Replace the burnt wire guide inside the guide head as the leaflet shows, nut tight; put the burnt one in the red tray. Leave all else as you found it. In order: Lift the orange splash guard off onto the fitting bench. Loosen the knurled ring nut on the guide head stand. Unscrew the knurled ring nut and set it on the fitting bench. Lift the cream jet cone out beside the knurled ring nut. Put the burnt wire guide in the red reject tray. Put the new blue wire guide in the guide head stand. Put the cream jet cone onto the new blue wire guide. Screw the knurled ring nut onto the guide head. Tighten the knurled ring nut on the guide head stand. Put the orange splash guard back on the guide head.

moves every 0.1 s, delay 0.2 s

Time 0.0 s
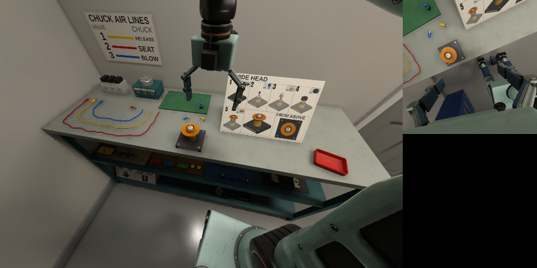C550 R508567341500600499594500466138e537499258

hold
B501502500
B503508500
B505516500
B507523500
B509529500
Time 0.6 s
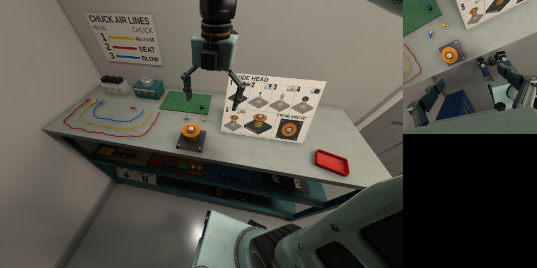C550 R508567341500600500594500466138e537499258

B510531500
B510532500
B509530499
B508526499
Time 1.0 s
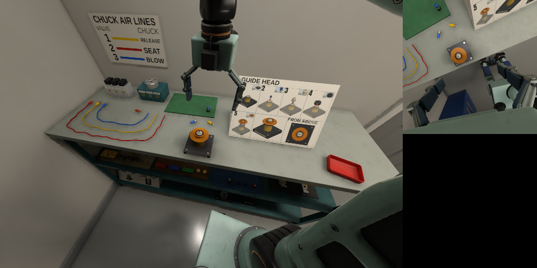C550 R508567341500600499594500466138e539499257

B506519500
B504511500
B501504500
hold
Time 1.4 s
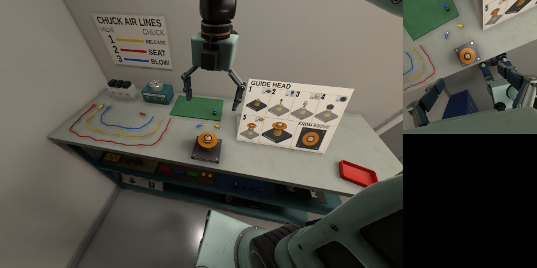C550 R508567341500600499594500466138e538499258

hold
hold
hold
R499507503500497500460
R499516506501493500460
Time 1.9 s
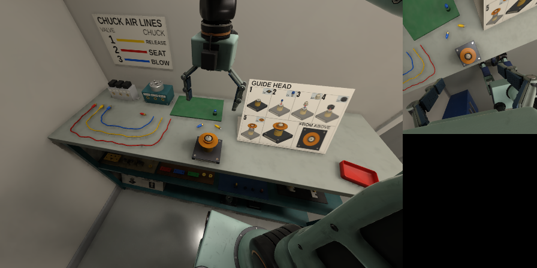C550 R508567341500600499594500466138e537499258

R499527508501486500460
R499535508500479500460
R499543507500475500460
R499548506500474500465
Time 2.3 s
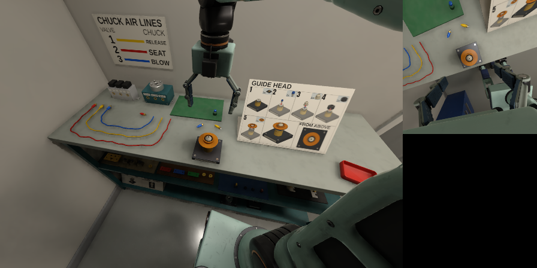C550 R508575344500600500598500481112e536499261

R499542504500475500500
R499534502501477500500
R500524501501483500500
R501515500501490500500
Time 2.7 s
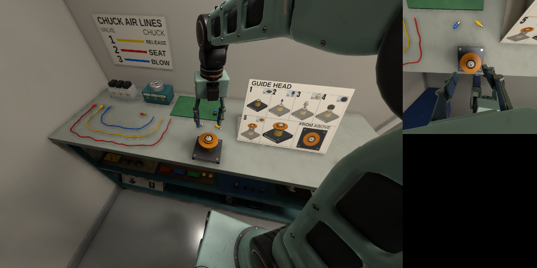C550 R507594346500600499598500519070e535501266

R500508500
hold
hold
hold
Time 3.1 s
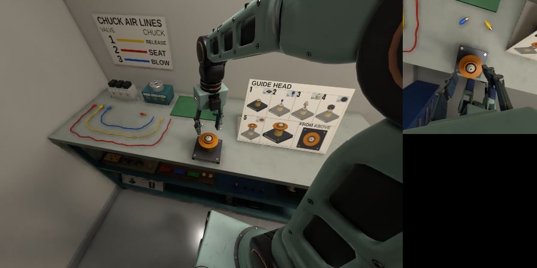C550 R507600346500600500595500532070e535501267

R502502499
R502504498
R502508498
R501512498
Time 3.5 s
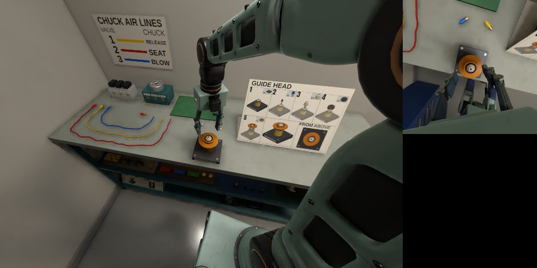C550 R508601346500600500595500532070e535501267

R501517499
R500519500
R500518500
R500515500
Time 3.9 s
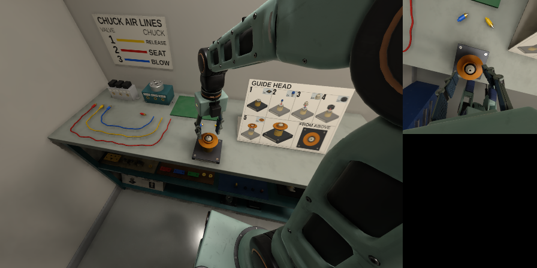C550 R508607345500600500595500532070e535501268

R500511500
R500507500
R500503500
R500501500
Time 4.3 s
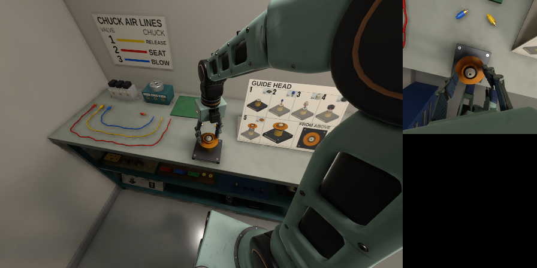C550 R508613345500600500595500532070e534502271

hold
R500500500499500500462
hold
hold
hold
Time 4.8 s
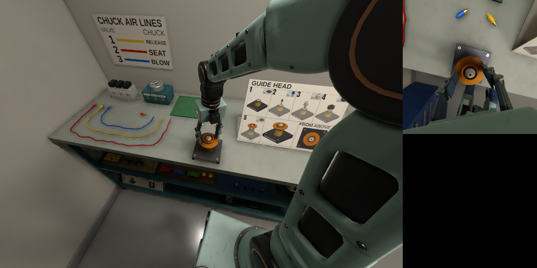C550 R508613345500600500595500532070e534502272

hold
hold
hold
hold
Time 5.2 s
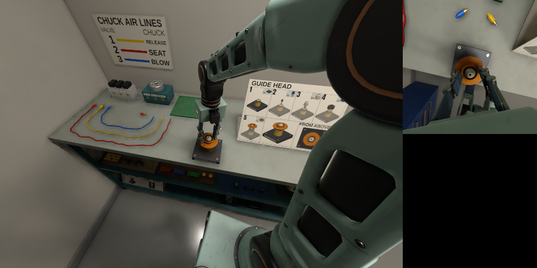C550 R508613345500600499595500532047e534502272

R500496500
R500490500
R500482500
R502477499
R515478498
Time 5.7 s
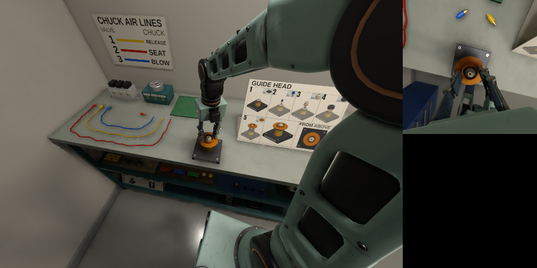C550 R508611345500600499595500532047e534501270

R530484497
R542496496500500500500
R547509495
R545521496
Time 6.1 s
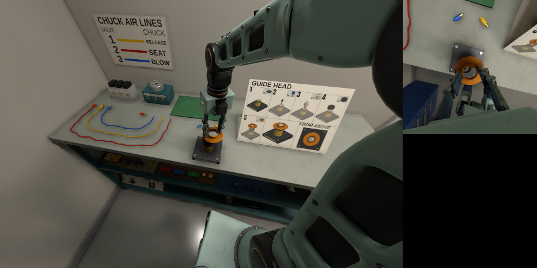C550 R517602344499600500595501532047e537500264

R540530496
R531539497
R523544498
R513542499
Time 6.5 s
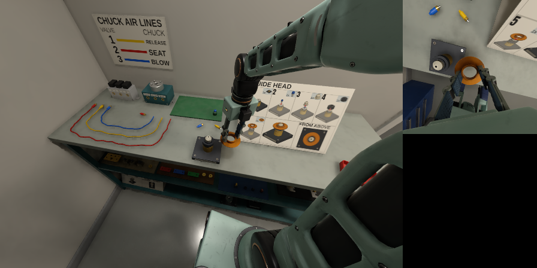C550 R534611342499600500595501532047e540500265

R506535499
R502527499
R500519500
R499511500
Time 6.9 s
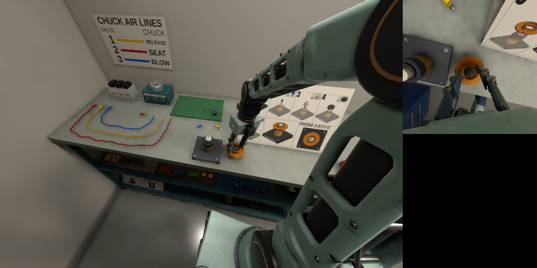C550 R541629342500600499595500532047e540502274

R500506500
hold
R500501500
hold
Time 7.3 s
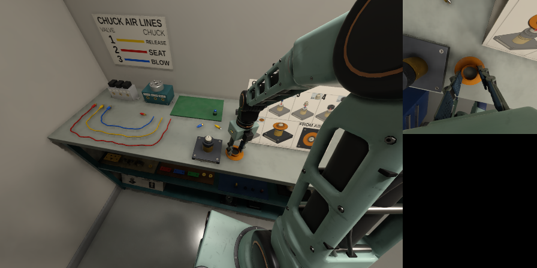C550 R541635342500600500595500532045e540504278

hold
hold
R500501500
hold
hold
hold
R500500500500500500524
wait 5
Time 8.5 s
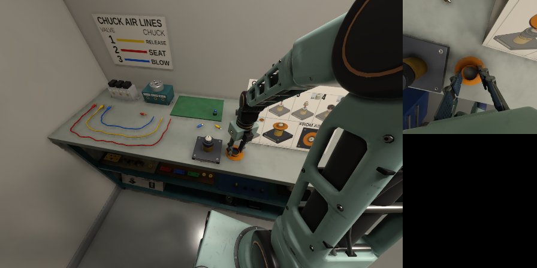C550 R541635342500600500595500532045e540504278

hold
hold
hold
hold
